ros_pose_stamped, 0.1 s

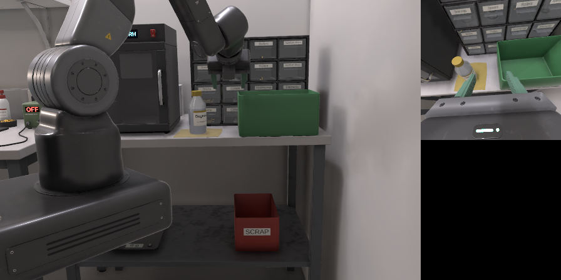R 564 125 900, 54 55 -64, 71 -70 0, 70. Camera -197 -640 964, 65 73 -21, 74 -67 -3
pose: {position: {x: 0.5641, y: 0.1246, z: 0.8995}, orientation: {x: -0.836, y: -0.348, z: -0.391, w: 0.164}}
gripper: {position: 0.0698}

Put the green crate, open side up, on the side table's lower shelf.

pose: {position: {x: 0.5770, y: 0.1139, z: 0.8949}, orientation: {x: -0.836, y: -0.348, z: -0.391, w: 0.163}}
gripper: {position: 0.0378}
